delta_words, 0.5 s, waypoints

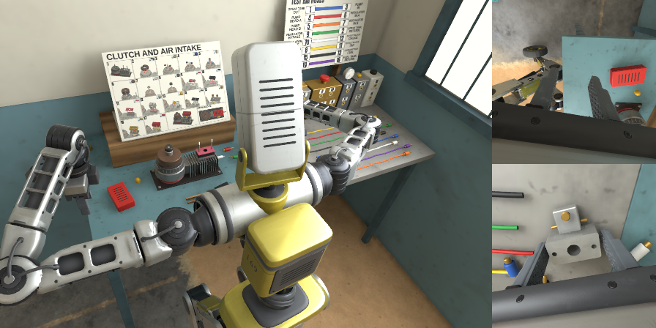R 259 916 1098, 0 100 0, -76 0 -65, 71. L -338 719 574, 0 100 0, -25 0 97, 42. Base. Camera 1696, 7 68 73, 99 -10 0

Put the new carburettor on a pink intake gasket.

R right 0 close 20 L right 0 B500500500
